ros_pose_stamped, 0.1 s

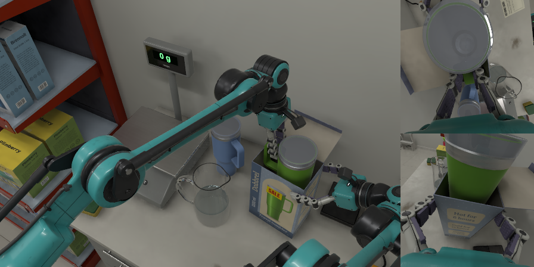R 746 -171 234, 13 90 -42, 99 -15 0, 111. L 758 -83 307, 0 -16 -99, -99 14 -3, 20. Camera 134 -275 1073, 55 40 -73, 52 -85 -7
right_pose: {position: {x: 0.7458, y: -0.1709, z: 0.2344}, orientation: {x: -0.638, y: -0.550, z: -0.407, w: 0.352}}
right_gripper: {position: 0.1114}
left_pose: {position: {x: 0.7578, y: -0.0826, z: 0.3073}, orientation: {x: 0.651, y: -0.755, z: 0.061, w: 0.050}}
left_gripper: {position: 0.0205}

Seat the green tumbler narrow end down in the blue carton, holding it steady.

right_pose: {position: {x: 0.7454, y: -0.1708, z: 0.2343}, orientation: {x: -0.638, y: -0.550, z: -0.408, w: 0.352}}
right_gripper: {position: 0.1070}
left_pose: {position: {x: 0.7587, y: -0.0832, z: 0.2691}, orientation: {x: 0.652, y: -0.754, z: 0.056, w: 0.059}}
left_gripper: {position: 0.0004}
